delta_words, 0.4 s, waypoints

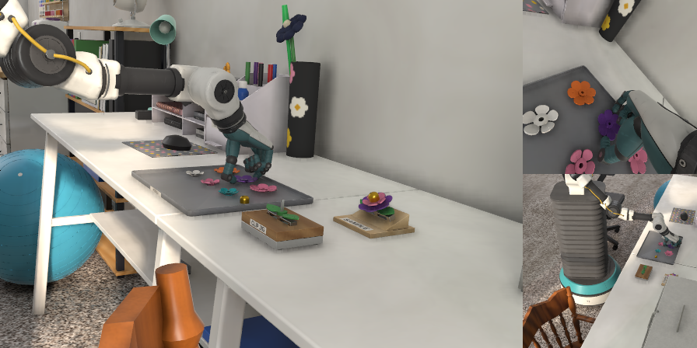R -21 287 1216, 0 100 0, 70 0 71, 33, tips 16 14 109, 15 80 110, 6 44 74, -10 40 66, -22 39 59. Base. Camera 291, 1 22 98, 100 -5 0

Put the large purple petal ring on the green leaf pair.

R right 0 close 8t501505497i501495497m500500500r500500500l500500500 B500500500
